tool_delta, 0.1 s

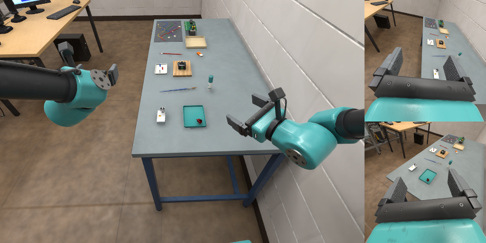R 182 389 408, -54 17 82, 78 -27 57, 94. L -260 325 514, 0 14 99, 100 0 0, 94. Camera 701, 0 73 68, 100 0 0

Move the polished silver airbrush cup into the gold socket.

R499498506501498501500 L500500500
